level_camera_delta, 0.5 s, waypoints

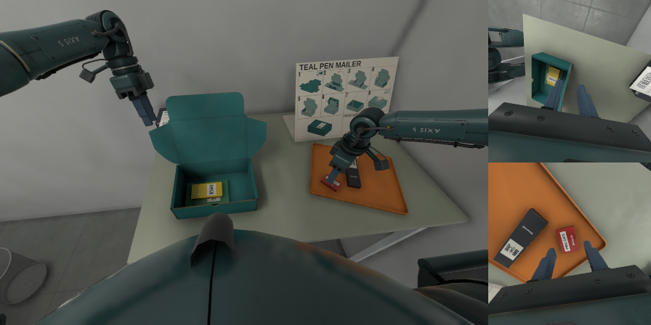R 301 490 362, 0 100 -1, -71 -1 -70, 54. L -268 320 432, 17 95 -27, -14 29 94, 30. Base. Head -7 50. Camera 549, 0 76 65, 100 0 0

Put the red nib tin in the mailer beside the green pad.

R504541500500500500500 L500500500
